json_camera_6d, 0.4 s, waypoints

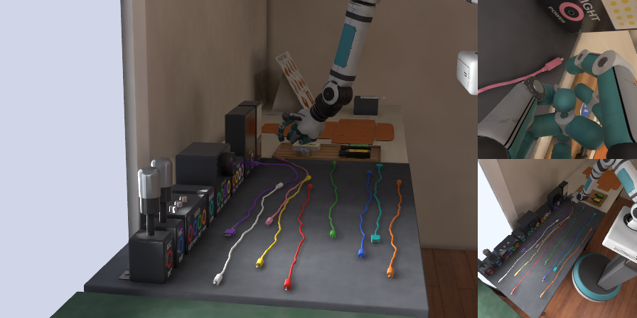R 161 -49 2344, -50 56 66, 53 -40 75, 25, tips 0 14 126, 27 -9 146, 17 24 147, 15 -11 104, 22 8 80. Base. Camera 519, 0 -98 -21
{"arm": {"position": [0.161, -0.049, 2.344], "rotation": [-0.680, -0.726, 0.101, 0.533, -0.396, 0.748], "gripper": 0.025, "thumb": [0.000, 0.014, 0.126], "index": [0.027, -0.009, 0.146], "middle": [0.017, 0.024, 0.147], "ring": [0.015, -0.011, 0.104], "little": [0.022, 0.008, 0.080]}, "base": [0.000, 0.000, 0.000]}

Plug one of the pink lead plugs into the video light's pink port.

{"arm": {"position": [0.146, -0.046, 2.347], "rotation": [-0.643, -0.748, 0.164, 0.623, -0.386, 0.680], "gripper": 0.036, "thumb": [0.000, 0.028, 0.102], "index": [0.027, -0.009, 0.146], "middle": [0.017, 0.024, 0.147], "ring": [0.013, -0.017, 0.093], "little": [0.020, 0.006, 0.093]}, "base": [0.000, 0.000, 0.000]}
